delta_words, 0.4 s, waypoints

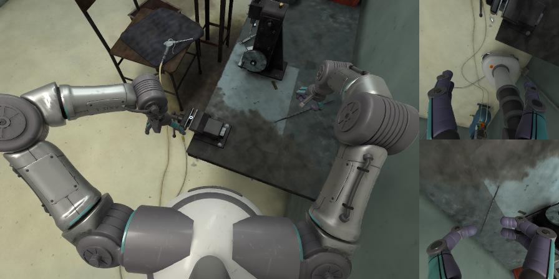R 305 585 374, 5 99 16, -70 -8 71, 26, tips 0 -19 84, 8 18 85, -8 18 85. L -122 541 257, 0 100 0, 100 0 -8, 83, tips 0 50 96, 8 -49 97, -8 -49 97. Camera 823, 0 92 39, 100 0 0

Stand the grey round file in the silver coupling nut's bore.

R right 5 down 21 away 50 tipaway 4 cw 17 tipright 2 close 7t500503499i500497499m500497499 L left 29 near 10
